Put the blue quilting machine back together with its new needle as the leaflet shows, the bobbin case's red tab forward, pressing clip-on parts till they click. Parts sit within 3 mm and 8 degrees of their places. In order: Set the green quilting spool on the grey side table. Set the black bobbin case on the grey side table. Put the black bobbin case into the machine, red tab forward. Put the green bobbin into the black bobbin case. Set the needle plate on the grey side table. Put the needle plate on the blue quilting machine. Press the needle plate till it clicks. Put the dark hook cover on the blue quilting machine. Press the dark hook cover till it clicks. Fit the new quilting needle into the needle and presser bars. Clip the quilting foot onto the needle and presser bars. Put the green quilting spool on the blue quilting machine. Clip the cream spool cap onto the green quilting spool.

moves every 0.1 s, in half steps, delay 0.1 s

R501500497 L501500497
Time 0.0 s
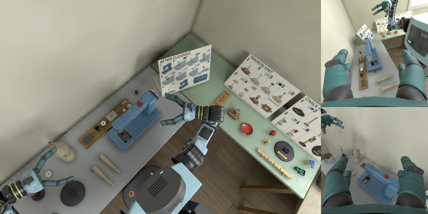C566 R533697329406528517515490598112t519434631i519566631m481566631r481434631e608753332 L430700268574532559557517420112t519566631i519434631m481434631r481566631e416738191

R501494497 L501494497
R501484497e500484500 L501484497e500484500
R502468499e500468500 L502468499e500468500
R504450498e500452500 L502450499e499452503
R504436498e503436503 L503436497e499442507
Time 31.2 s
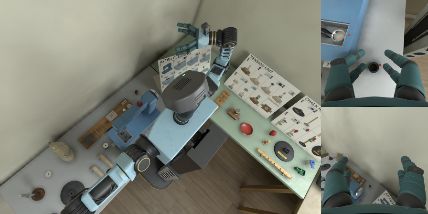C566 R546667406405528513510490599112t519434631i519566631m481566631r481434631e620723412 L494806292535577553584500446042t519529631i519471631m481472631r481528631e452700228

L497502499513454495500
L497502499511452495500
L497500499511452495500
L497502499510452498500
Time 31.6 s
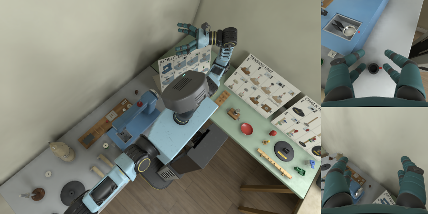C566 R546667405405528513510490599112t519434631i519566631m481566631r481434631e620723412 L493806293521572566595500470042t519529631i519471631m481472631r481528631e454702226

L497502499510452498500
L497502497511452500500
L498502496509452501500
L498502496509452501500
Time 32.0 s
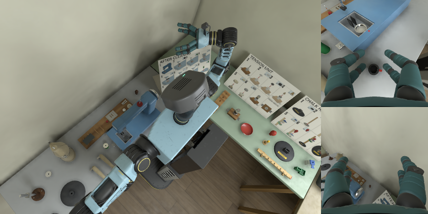C566 R546667405405528513510490599112t519434631i519566631m481566631r481434631e620723412 L492806293504568573600500495042t519529631i519471631m481472631r481528631e457706224

L498502496509452501500
L498502496510452503500
L498502496508450503500
L500502496508450503500e540548488
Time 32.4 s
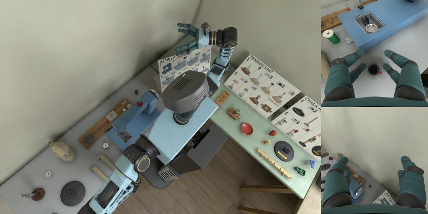C566 R546667405405528513510490599112t519434631i519566631m481566631r481434631e620723412 L491807292484564575598500522042t519529631i519471631m481472631r481528631e461712221

L500502496506450504500
L500504496506452504500
L502504495506452504500
L502502495506454504500
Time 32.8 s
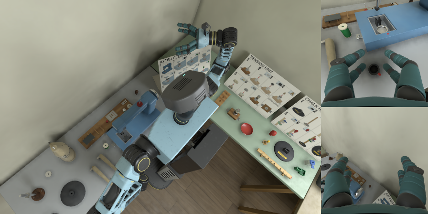C566 R546667405405528513510490599112t519434631i519566631m481566631r481434631e620723412 L491807292462561570588500547042t519529631i519471631m481472631r481528631e468719219

L502502495505456502500
L502502495503462503500
L503502497503468503500
L503500497501480502500
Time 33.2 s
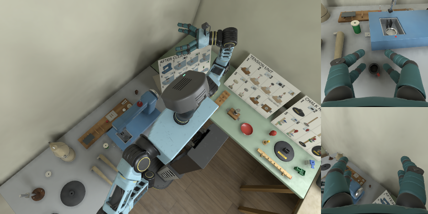C566 R546667405405528513510490599112t519434631i519566631m481566631r481434631e620723412 L491807291446558561575500566042t519529631i519471631m481472631r481528631e476726218

hold
hold
hold
hold
hold
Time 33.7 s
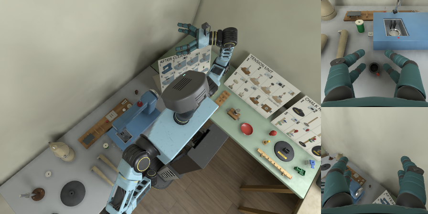C566 R546667405405528513510490599112t519434631i519566631m481566631r481434631e620723412 L491807290442558557570500571042t519529631i519471631m481472631r481528631e479728217

L499500503
hold
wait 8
L497516499501498502500
L497530499
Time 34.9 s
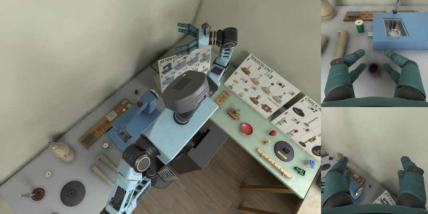C566 R546667405405528513510490599112t519434631i519566631m481566631r481434631e620723412 L491807291442558557570500571042t519529631i519471631m481472631r481528631e480728218

L497534499
L499528498
L501518497
hold
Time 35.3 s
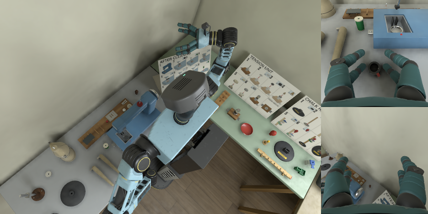C566 R546667405405528513510490599112t519434631i519566631m481566631r481434631e620723412 L490812291441557557570501572042t519529631i519471631m481472631r481528631e482731218

hold
hold
hold
Lt500496500i500505500m500504500r500496500
hold
